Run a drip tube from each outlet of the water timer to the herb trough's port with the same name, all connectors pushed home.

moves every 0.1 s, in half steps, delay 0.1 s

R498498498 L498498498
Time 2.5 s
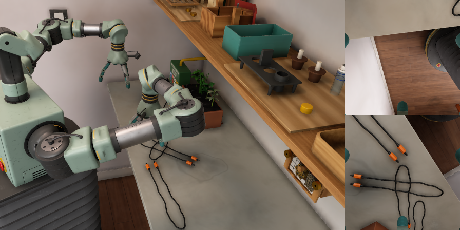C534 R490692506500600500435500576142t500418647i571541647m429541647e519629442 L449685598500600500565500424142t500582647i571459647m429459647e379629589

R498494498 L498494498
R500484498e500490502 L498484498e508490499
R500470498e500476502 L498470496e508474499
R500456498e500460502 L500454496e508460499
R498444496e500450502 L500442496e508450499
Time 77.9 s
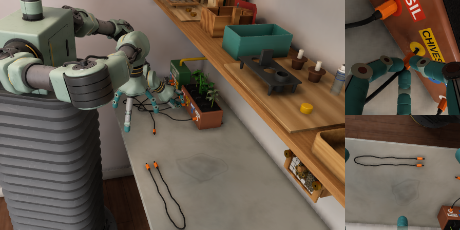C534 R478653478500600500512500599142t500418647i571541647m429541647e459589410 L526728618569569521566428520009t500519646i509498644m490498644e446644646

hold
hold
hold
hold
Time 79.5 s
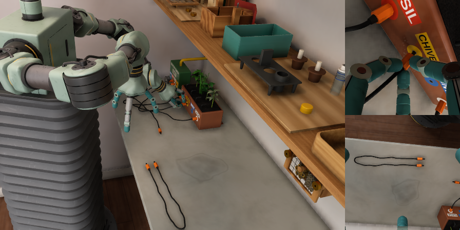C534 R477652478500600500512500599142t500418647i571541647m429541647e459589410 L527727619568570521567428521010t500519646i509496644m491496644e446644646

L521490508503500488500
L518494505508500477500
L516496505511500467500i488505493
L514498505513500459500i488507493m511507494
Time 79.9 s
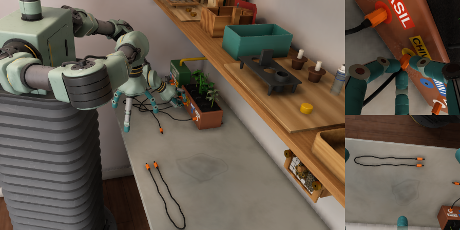C534 R477652477500600500512500599142t500418647i571541647m429541647e459589410 L528726619573564523561423519012t500519646i510493645m491493645e446645646

L515500507514498457500
L521496508511498465500i488506493m511506494
L527490510508500475500
L527486510505500484500
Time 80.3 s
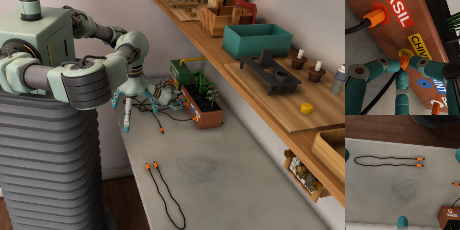C534 R477653477500600500512500599142t500418647i571541647m429541647e459589410 L528727619585546526544411514012t500519646i510493644m491493644e443653643

hold
hold
hold
hold
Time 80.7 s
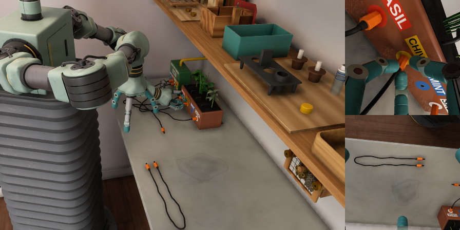C534 R477653477500600500512500599142t500418647i571541647m429541647e459589410 L529727619586543526541410513014t500519646i510492644m491492644e443654642

hold
hold
hold
hold
L516492505
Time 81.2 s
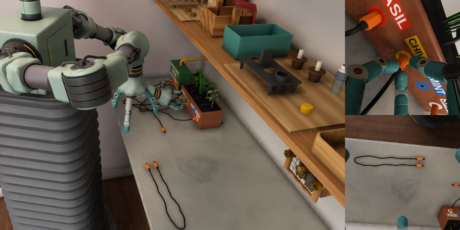C534 R477653477500600500512500599142t500418647i571541647m429541647e459589410 L529727619586543526541410513014t500519646i510492644m491492644e443654642

L510498503
L498504500
L488508497
L488506497
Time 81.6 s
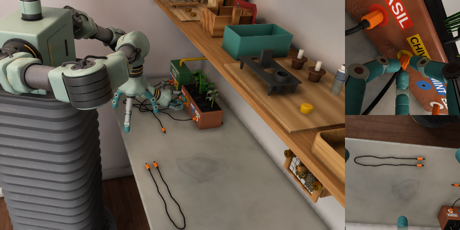C534 R478653477500600500512500599142t500418647i571541647m429541647e459589410 L529728619587542527540409512011t500519646i510495644m491495644e443655642

hold
Li488501494m511501495
hold
L494498498
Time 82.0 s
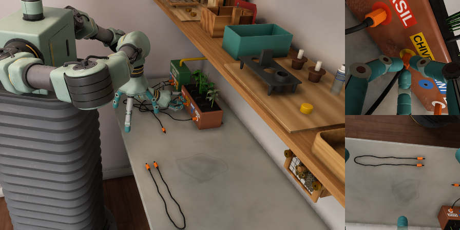C534 R478653478500600500512500599142t500418647i571541647m429541647e459589410 L528728619587541527539409512010t500519646i510498644m491498644e442656642

Li508492503m492491503
Li509490504m490490503
Li510489504m489489503
Li504496501m495497501
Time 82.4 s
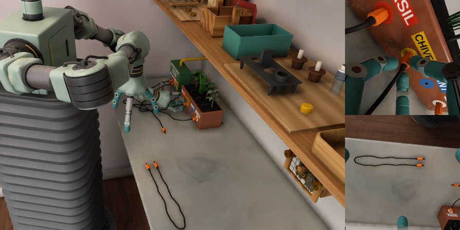C534 R477653478500600500512500599142t500418647i571541647m429541647e459589410 L528729619587541527540409512021t500519646i516491646m484491646e442656642

L498494498i500501500m500501500
L490478495
L481460492
L469442487498500506500i499501500m501501500
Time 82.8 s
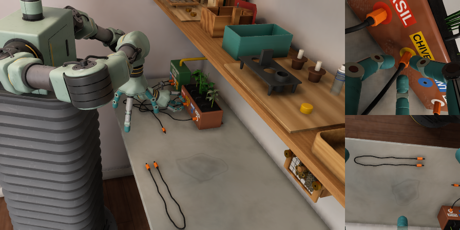C534 R478653478499600500512500599142t500418647i571541647m429541647e459589410 L527726618587541527539409512024t500519646i518490647m482490647e441655643

L465434483495502514500
L467440483494506524500
L471454484491512531500
L475466482491522535500
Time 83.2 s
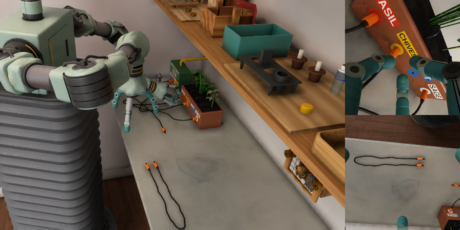C534 R477653478500600500512500599142t500418647i571541647m429541647e459589410 L521717616583550524548414514023t500519646i517490647m483490647e439648648

L476472480493528534500
L474478478496536528500
L474482476496540522500
L472488476499544516500
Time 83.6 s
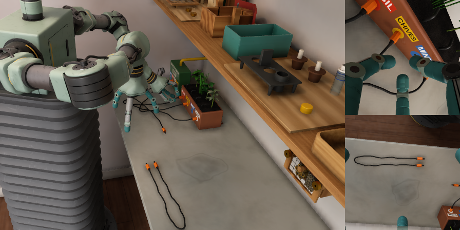C534 R478653478499600500512500599142t500418647i571541647m429541647e459589410 L517713612574567508566425507023t500519646i517490647m483490647e437637653

L474490474499544510500
L472494474501546508500
L474494474500546504500
L474496474500546502500
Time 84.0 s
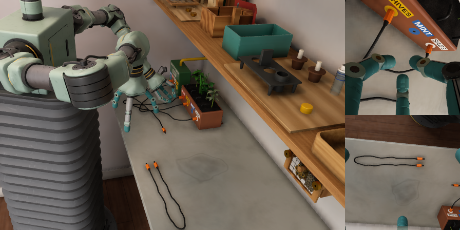C534 R477653478500600500512500599142t500418647i571541647m429541647e459589410 L512712607569572488571430488023t500519646i517490647m483490647e433630656

L476496472500546500500
L476498470500546498500
L478498470498546498500
L478504472498546498500
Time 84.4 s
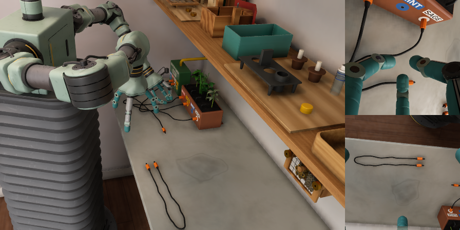C534 R478653478500600500512500599142t500418647i571541647m429541647e459589410 L508712602563572469564430469023t500519646i517490647m483490647e431627658

L480510472498548496500
L480518474496548496500
L482522476496546496500
L484524481494546496500
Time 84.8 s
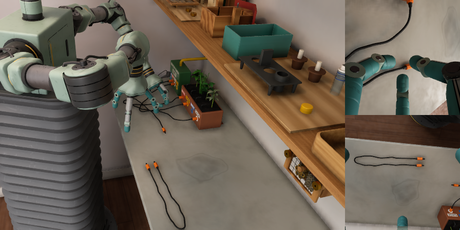C534 R477653478500600500512500599142t500418647i571541647m429541647e459589410 L505715597552570451551428453023t500519646i517490647m483490647e433625657

L485526483495546494500
L485528483494546496500e546516476
L485530483492546495500e540528475
L483532485492546497500e538536473
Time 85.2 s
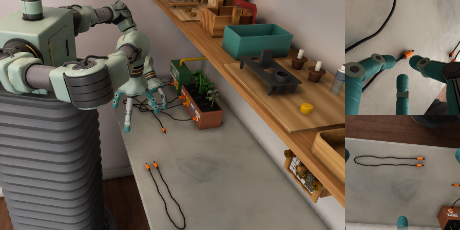C534 R478653478500600500512500599142t500418647i571541647m429541647e459589410 L503720594538566436534425443023t500519646i517490647m483490647e441624654

L485530487492542497500e539538471
L491520489494530498500
hold
hold
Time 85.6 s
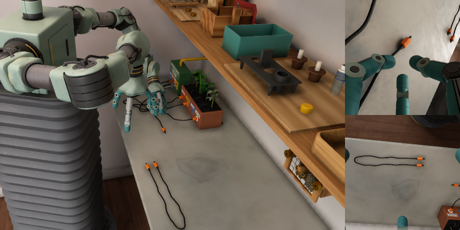C534 R478653478500600500512500599142t500418647i571541647m429541647e459589410 L500725591523563426519422440023t500519646i517490647m483490647e447630650

hold
hold
L503502484
L509510467502498500500
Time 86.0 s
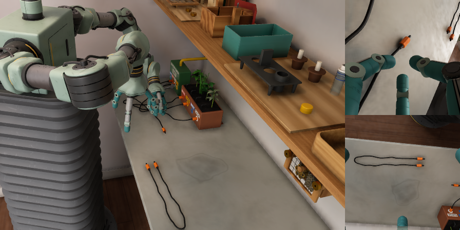C534 R477653478500600500512500599142t500418647i571541647m429541647e459589410 L500725591523562425519422440023t500519646i517490647m483490647e448631649

L517518445
L519524435504498500500
L519530439
L512538451
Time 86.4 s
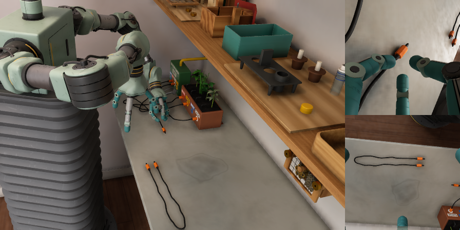C534 R478653478500600500512500599142t500418647i571541647m429541647e459589410 L503729582523563426519423439023t500519646i517490647m483490647e452634646

L506536470
L501532484
L500518496
hold
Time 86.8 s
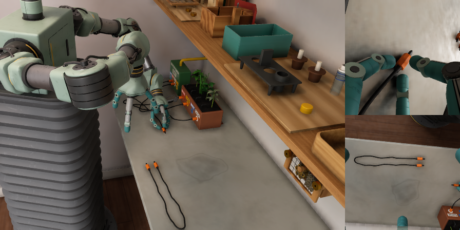C534 R478653478500600500512500599142t500418647i571541647m429541647e459589410 L505736577523564427519423439022t500519646i517491647m483491647e455640641

hold
Li501497500m500497500
hold
Li491503500m510503500
Li482508492m518508492
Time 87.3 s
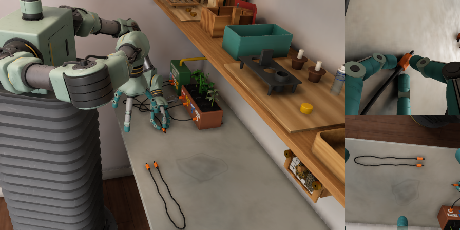C534 R477653478500600500512500599142t500418647i571541647m429541647e459589410 L505736577523564427519423439021t500519646i516493646m483493646e455641641

Li484507492m516507492
Li488505493m512505493
Li489501495m511501495
Lm511500496
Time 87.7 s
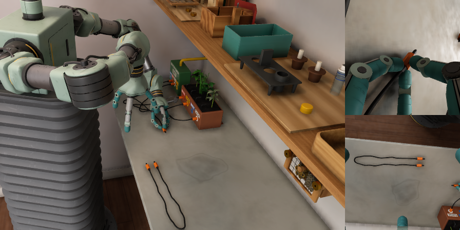C534 R478653478499600500512500599142t500418647i571541647m429541647e459589410 L505737577523564427519423439010t500519646i509498644m490499644e455641641

hold
hold
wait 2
L497480510502496500500
L494462520504490500500
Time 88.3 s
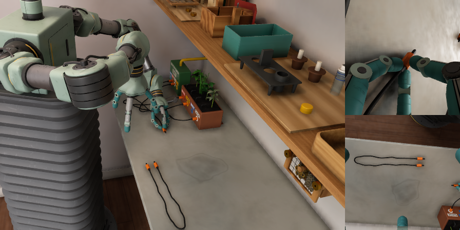C534 R478653478500600500512500599142t500418647i571541647m429541647e459589410 L505736577523564427520423439010t500519646i510498644m490498644e455641641

L491442531506478502500
L489436537508466503500
L488436545510458505500
L488444549509456507500
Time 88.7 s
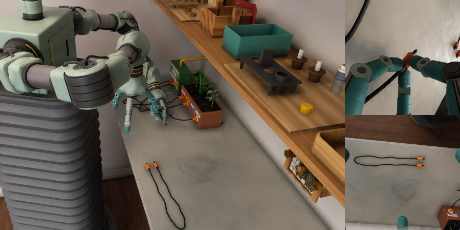C534 R478653478500600500512500599142t500418647i571541647m429541647e459589410 L504727583533567434530426440010t500519646i510498644m491498644e450634647

L489456557509456507500
L491468563509456507500
L490480567509458507500
L490488567509458509500
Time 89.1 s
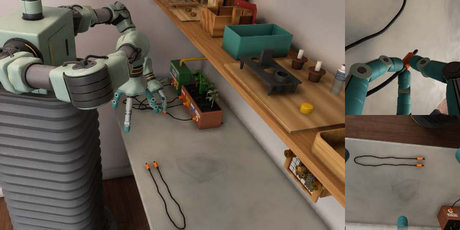C534 R477653478500600500512500599142t500418647i571541647m429541647e459589410 L503720594546572449548431446010t500519646i510498644m491498644e440626654

L490492567507456509500
L492494568507456509500
L494494568507456509500
L494494568507456511500
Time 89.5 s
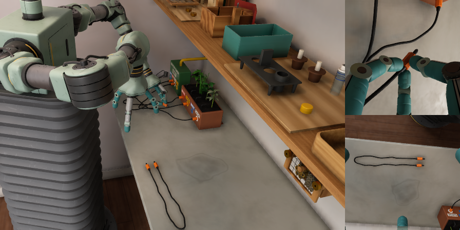C534 R478653478500600500512500599142t500418647i571541647m429541647e459589410 L502719607554577466565436459010t500519646i510498644m491498644e433623658

L494492568505456510500
L494492568503456510500
L494494568503456510500
L496494568503456510500
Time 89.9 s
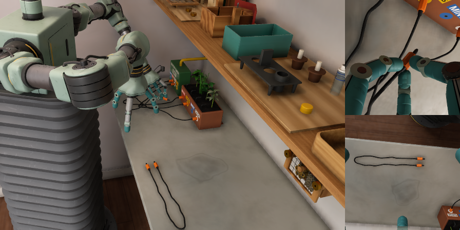C534 R478653478500600500512500599142t500418647i571541647m429541647e459589410 L502719622555582485579443479010t500519646i510498644m490498644e428620660

L499494566503456508500
L498494568503456508500
L498494568501454506500
L498494568500454504500
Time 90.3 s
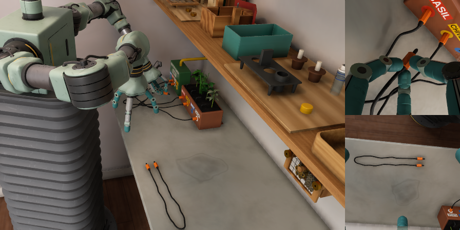C534 R478653478500600500512500599142t500418647i571541647m429541647e459589410 L502718635553585501585447502010t500519646i510498644m490498644e427619660

L498496568500456496500
L498498568503460488500
L498504572508470477500
L500512570511482467500
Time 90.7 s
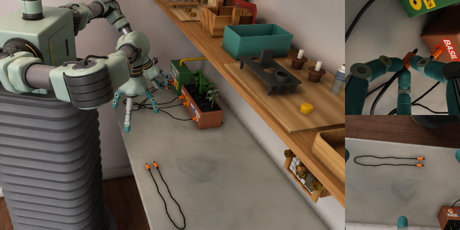C534 R478653478500600500512500599142t500418647i571541647m429541647e459589410 L502718646554583514580444520010t500519646i510498644m490498644e425619660

L511526565511492467500
L524538552506498470500
L531542535503500482500
L528538520
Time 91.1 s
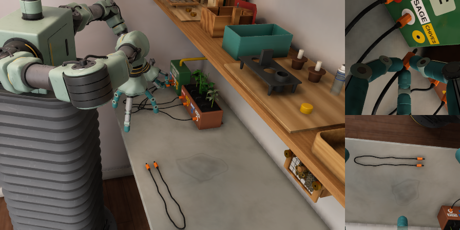C534 R477653478500600500512500599142t500418647i571541647m429541647e459589410 L505723658567571522567429521010t500519646i510498644m490498644e427623660

L519522508
hold
hold
hold
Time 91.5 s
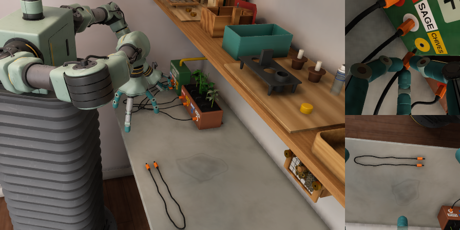C534 R478653478499600500512500599142t500418647i571541647m429541647e459589410 L509728660569569522566428521010t500519646i510498644m490498644e431627658

hold
L506496500
L516496501500502498500
L522496502
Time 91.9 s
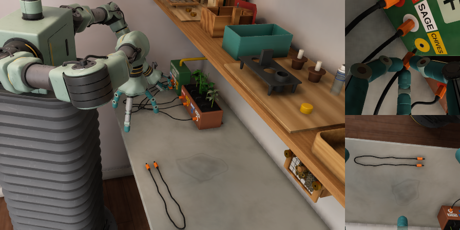C534 R477653478500600500512500599142t500418647i571541647m429541647e459589410 L509728660569569522566428521010t500519646i510498644m490498644e431627658

L520496504
hold
L504494500
hold
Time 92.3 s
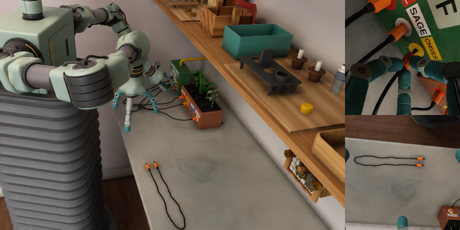C534 R478653478500600500512500599142t500418647i571541647m429541647e459589410 L513728661569569521566427520010t500519646i510498644m490498644e433628657

hold
hold
L504496500
L510496503
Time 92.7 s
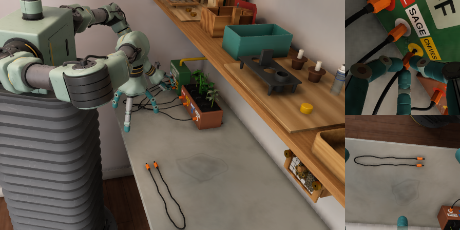C534 R477653478500600500512500599142t500418647i571541647m429541647e459589410 L513727661569569521566427520010t500519646i510497644m490498644e433628657

L514492505
L518490505502500498500
L520488506502500494500
L522490506505500488500
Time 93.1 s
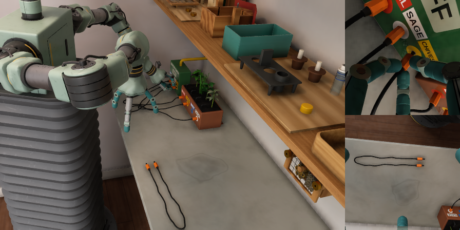C534 R477652478500600500512500599142t500418647i571541647m429541647e459589410 L514727662570568521566427520011t500519646i509495644m490495645e434628657

L519494508508500479500m511504494
L516496505511500467500i490505494
L516498505513500459500i490507494m512506494
L516500503514500457500
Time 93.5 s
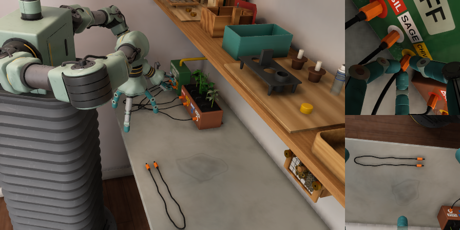C534 R477652477500600500512500599142t500418647i571541647m429541647e459589410 L515727662579556525554417516012t500519646i509493644m490494645e433633656

L522496504509500465500i490506495m511505495
L528490506506500476500
L530486506503500486500
hold
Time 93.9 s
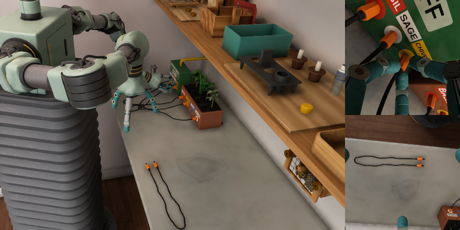C534 R477652478500600500512500599142t500418647i571541647m429541647e459589410 L515727662586544526543410513013t500519646i509493644m490493644e433638654

L527488508503500492500
L527488508
hold
hold
L531488511
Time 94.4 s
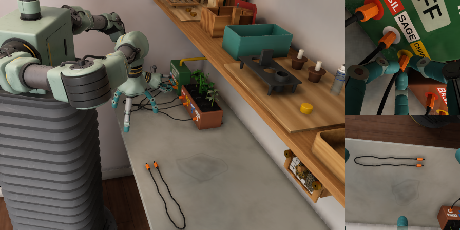C534 R477653477500600500512500599142t500418647i571541647m429541647e459589410 L515727662586543526542410512013t500519646i509492644m490492644e434639654

L533486511
L533486511
L527486508
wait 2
L520492506
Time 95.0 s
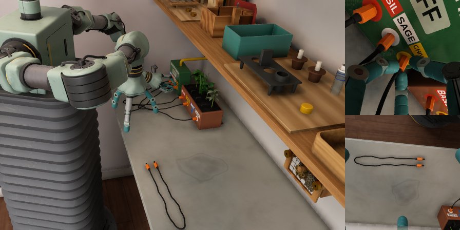C534 R477652477500600500512500599142t500418647i571541647m429541647e459589410 L516727662586544526542410512014t500519646i509492644m490492644e434639654

L512498503
L500506500
L488510495
L488508495
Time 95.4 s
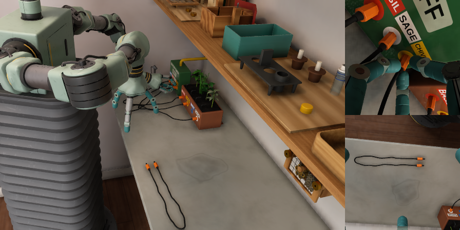C534 R477653477500600500512500599142t500418647i571541647m429541647e459589410 L515728662587542526540409512011t500519646i509495644m490495644e434640653

Li489502495m511501496
Li489499495m510499496
Li489499496m510498496
L494500498
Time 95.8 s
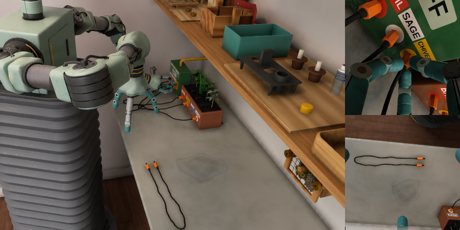C534 R478653478500600500512500599142t500418647i571541647m429541647e459589410 L515729662587541526539409511010t500519646i510498644m491499644e434641653

Li508491503m492491503
Li509490503m490490503
Li510489503m490489503
Li508492502m496497501
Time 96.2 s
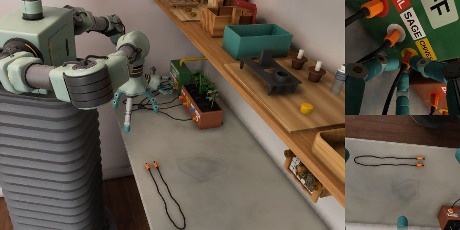C534 R478653478500600500512500599142t500418647i571541647m429541647e459589410 L514729662587541526539409511020t500519646i515492646m484491647e433641653

L496494498i506494501m500501500
L488480495
L481462492i503498500
L467444481498500506500i501499500
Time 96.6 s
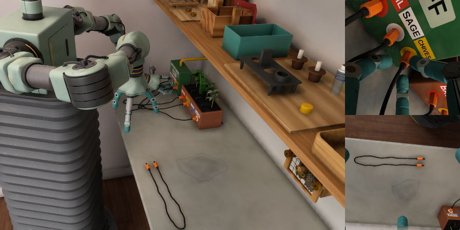C534 R478653478500600500512500599142t500418647i571541647m429541647e459589410 L514728661587541526540409511027t500519646i520486647m482490647e433640654

L462432471497500512500i500501500
L461436465494500524500i498503500m501500500
L467446463491498533500i497504500
L471458461487498539500i497503500
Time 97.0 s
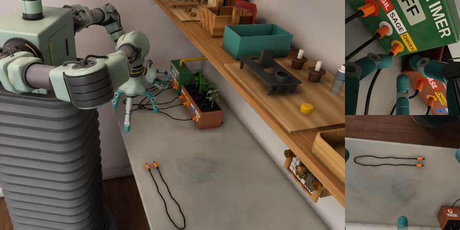C534 R477653478500600500512500599142t500418647i571541647m429541647e459589410 L507718657583550526548413514026t500519646i520488647m483490647e427629659

L474464456487498541500
L474468454485494541500
L476472450485488539500
L476476446485480535500
